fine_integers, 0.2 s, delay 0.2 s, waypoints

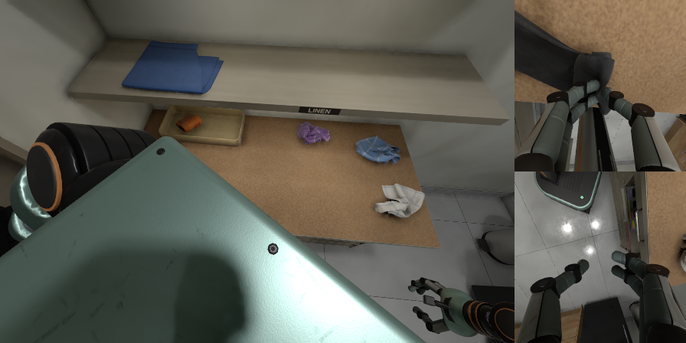R 340 -343 988, 4 10 -99, 91 41 7, 32, tips 0 -25 145, 12 24 147, -12 24 146. L 190 324 867, 9 -11 -99, 69 -71 14, 1, tips 0 10 147, 12 -9 147, -12 -8 148. Base. Head 40 62. Camera 100 41 1633, 36 30 -88, 64 -77 0
33981,-34273,98758,-16892,-26144,-1623,3207,0,-2503,14539,1151,2430,14683,-1152,2398,14632,18959,32377,86720,27884,11264,692,98,0,979,14659,1152,-873,14730,-1152,-784,14766,0,0,0,6965,10803

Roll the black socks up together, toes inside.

34066,-34341,98701,-16891,-26140,-1618,3227,0,-2490,14539,1151,2437,14689,-1152,2470,14677,18430,33058,87291,27074,10382,1259,0,0,-1858,13033,1151,1321,13656,-1151,1518,13557,-14,-8,-12,6956,10802
